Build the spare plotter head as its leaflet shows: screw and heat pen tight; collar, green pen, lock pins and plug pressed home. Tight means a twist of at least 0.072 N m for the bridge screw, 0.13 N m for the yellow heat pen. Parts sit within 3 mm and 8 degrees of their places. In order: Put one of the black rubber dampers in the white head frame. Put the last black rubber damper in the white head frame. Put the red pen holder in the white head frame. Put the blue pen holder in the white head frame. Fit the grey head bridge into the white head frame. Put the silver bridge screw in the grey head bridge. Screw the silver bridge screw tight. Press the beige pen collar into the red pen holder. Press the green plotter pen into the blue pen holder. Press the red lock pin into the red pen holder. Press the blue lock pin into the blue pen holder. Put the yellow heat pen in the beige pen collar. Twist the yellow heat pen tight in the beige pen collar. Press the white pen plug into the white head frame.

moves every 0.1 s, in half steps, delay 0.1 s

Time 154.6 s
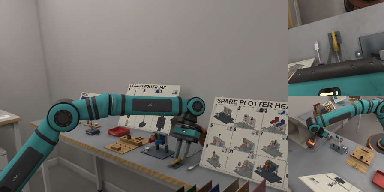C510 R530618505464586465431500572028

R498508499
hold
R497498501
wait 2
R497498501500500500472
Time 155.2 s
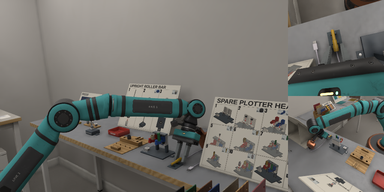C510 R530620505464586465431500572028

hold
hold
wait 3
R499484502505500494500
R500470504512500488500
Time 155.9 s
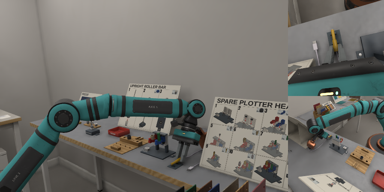C510 R530620505464586465431500572014

R497442505519500478500
R496426509527500473500
R492428512530500470500
R492442516531500468500
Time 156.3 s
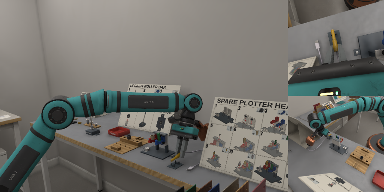C510 R531613506472592473431500572014

R490458515532500467500
R489462517532500467500
R486460515532500467500
R485456517532500467500
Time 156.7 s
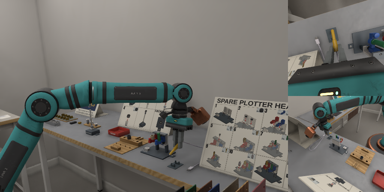C510 R529605509491599491430500572014

R482456518534500467500
R482454518534500467500
R482454518534500467500
R482454518532502467500
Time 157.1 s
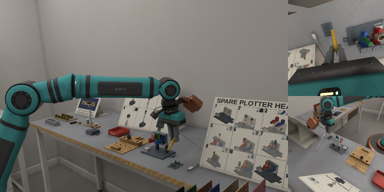C510 R527598512510599510430500572014

R481454520532500467500
R481454520532500467500
R481456520532500467500
R481460520534500467500
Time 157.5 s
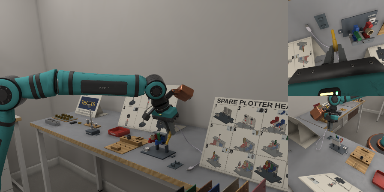C510 R525590515529592528430500572014

R481462522534500467500
R477462524532500467500
R463458535532500467500
R448454548529500467500
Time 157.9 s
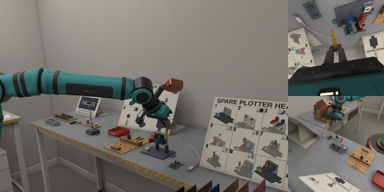C510 R522584518545577545430499572014

R435458564527500471500
R432470571526500475500
R441484567524500478500
R451496554520500481500
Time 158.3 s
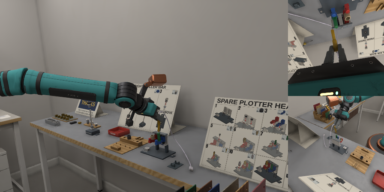C510 R511577530559558557430500572014

R466510539513500486500
R473524527
R483530516
R489528508
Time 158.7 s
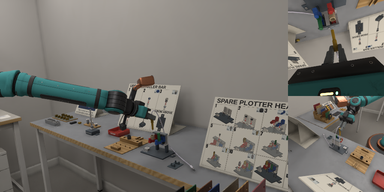C510 R506579536563549561431500572014

R494516504
R497510501
R497504501
hold
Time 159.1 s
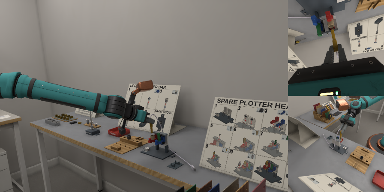C510 R505583537563549561430500572014

R497500501
hold
R498498499
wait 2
R497500501501500498508
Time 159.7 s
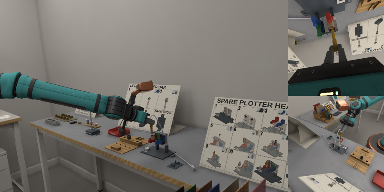C510 R505584537563549561430500572014

R497502501
R497508501501500498508
R497510501501500498500
R499516502
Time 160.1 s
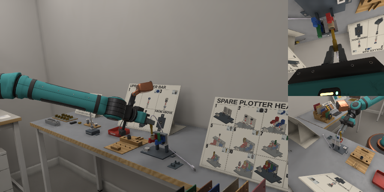C510 R505584537563548561430500572015

R499520502
R498524499
R498526499
R498526499
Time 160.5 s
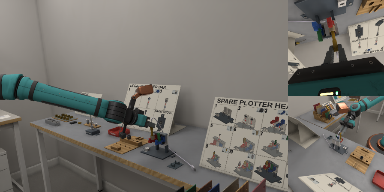C510 R505589537563547561431500572015

R497524501
R497522501
R497518501
R497516501
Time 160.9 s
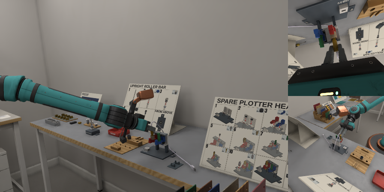C510 R505593537563547561430500572015

R497512501
R497508501
R498504499
R498504499
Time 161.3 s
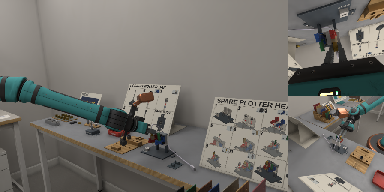C510 R505596537563547561430500572015

hold
hold
hold
R497498501
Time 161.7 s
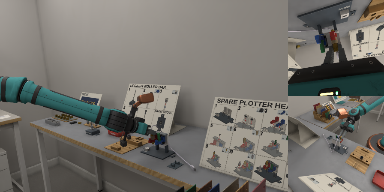C510 R505596537563547561430500572015

hold
hold
R498498499500500500514
R498498499500500500509
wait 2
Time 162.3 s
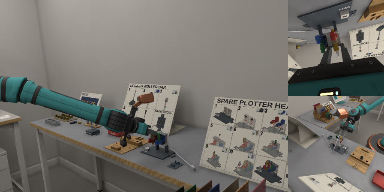C510 R505597537563547561430500572024

R497496501495500506500
R496498503486500515500
R496496500474500525500
R496498500470500530500
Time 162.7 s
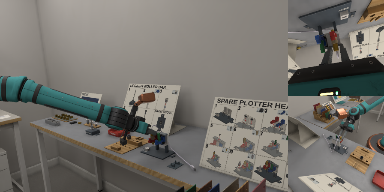C510 R505597537561553559430499572024

R497498496467500531500
R497498496469500532500
R495498496466500533500
R495496497468500533500
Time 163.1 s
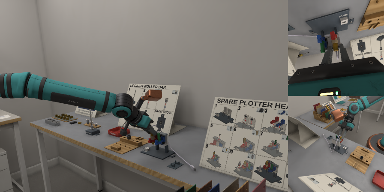C510 R505597537548573548430500572024

R495498496466500533500
R497498496469500532500
R496496498467500531500
R496496498467500531500
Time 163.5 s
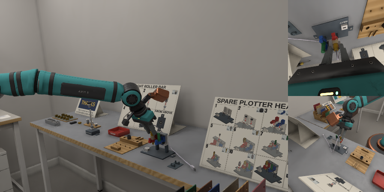C510 R504597536532589532430500572024

R496494498466500533500
R496496498468500533500
R496496498468500533500
R496496498469500532500
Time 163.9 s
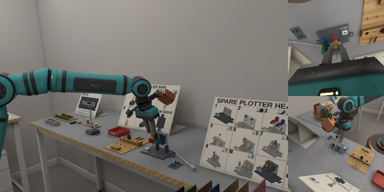C510 R504597536514598514430500572024

R496496500474500525500
R496496503483500516500
hold
hold
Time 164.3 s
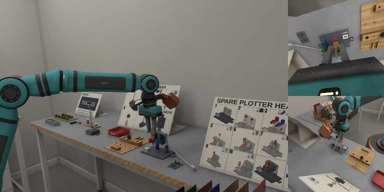C510 R504596536500600500431500572024

hold
R498498499500484500497
R498498499500464500508
R498498499500434500500
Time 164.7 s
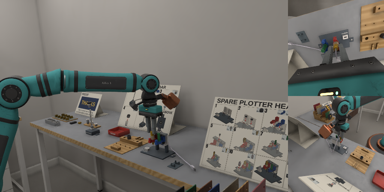C510 R504596536500600500427500569021

R497498501502412501500
R497498501502396501500
R497498501502390501500
R498498499500390500500
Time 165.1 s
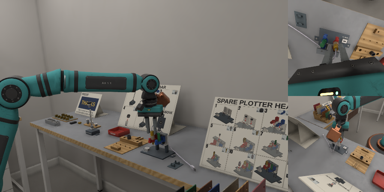C510 R504597536500600500403500524022

R498496499500396500500
R498496499500426500500
hold
hold
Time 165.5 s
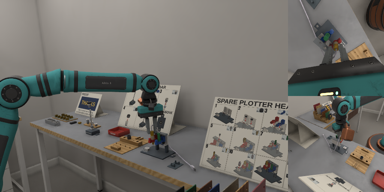C510 R504596536500600500405500469022

hold
hold
R497498501500500500496
hold
R497498501500500500496
